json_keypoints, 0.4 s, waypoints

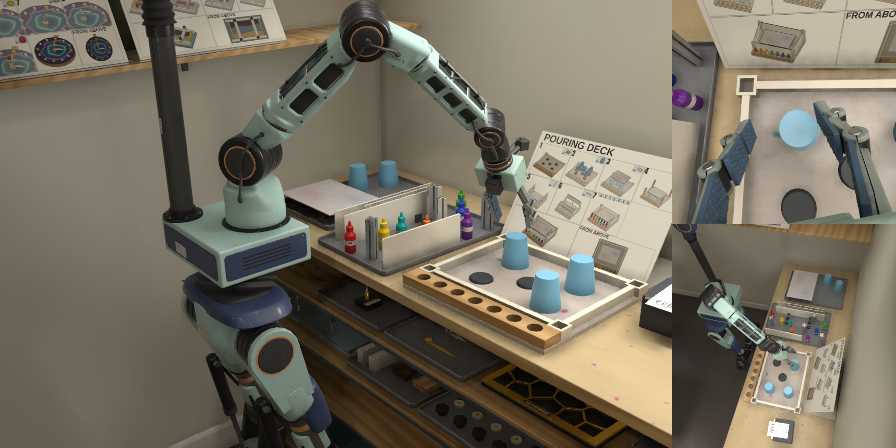R 577 -250 995, 48 14 -86, 29 -96 0, 69. Base. Camera -719 -1345 1647, 54 76 -37, 80 -59 -4
{"arm": {"points": [519.5, -267.4, 1099.0, 564.6, -207.4, 995.3, 590.2, -293.1, 995.3]}, "base": [0.0, 0.0, 0.000]}

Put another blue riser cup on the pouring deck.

{"arm": {"points": [536.2, -181.9, 1135.0, 572.8, -120.2, 1028.8, 604.5, -203.9, 1028.9]}, "base": [-0.1, 0.0, 0.000]}
